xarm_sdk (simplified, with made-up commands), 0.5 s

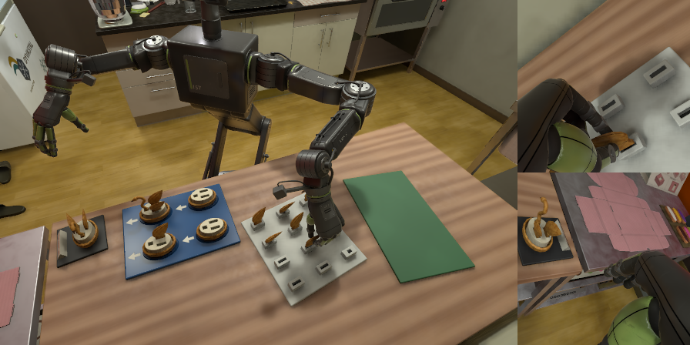R 493 -267 197, 1 0 -100, 100 -8 1, 96, tips 15 -12 123, 21 106 124, 4 106 125, -13 107 122, -28 104 102. L 513 484 74, -7 -9 -99, -68 -73 12, 0, tips 15 -36 124, 16 -56 125, 7 -44 66, -10 -41 59, -21 -41 53. Base. Camera 912 444 728, -65 -19 -73, -30 95 2
right.set_servo_cartesian([492.8, -267.1, 197.3, 179.3, 0.0, 85.2])
right.set_gripper_position(850)
right.move_thumb(14.9, -12.0, 123.1)
right.move_index(21.1, 105.6, 124.2)
right.move_middle(3.9, 106.3, 125.3)
right.move_ring(-12.5, 106.7, 121.6)
right.move_little(-28.2, 104.4, 102.2)
left.set_servo_cartesian([513.1, 484.4, 74.0, 173.3, -0.5, -42.9])
left.set_gripper_position(0)
left.move_thumb(15.1, -35.6, 124.0)
left.move_index(16.2, -56.1, 125.3)
left.move_middle(6.7, -44.2, 65.8)
left.move_ring(-10.1, -40.8, 58.7)
left.move_little(-21.3, -41.0, 53.1)
base.move(0.0, 0.0, 0.0)

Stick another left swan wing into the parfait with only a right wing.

right.set_servo_cartesian([493.1, -267.3, 197.3, 179.3, 0.0, 85.2])
left.set_servo_cartesian([542.8, 399.8, 126.6, 172.7, -0.5, -45.1])
left.move_thumb(15.1, -40.6, 123.1)
left.move_index(16.6, -51.7, 123.9)
left.move_middle(6.7, -44.2, 66.8)
left.move_ring(-9.9, -41.2, 59.9)
left.move_little(-21.3, -40.9, 54.2)
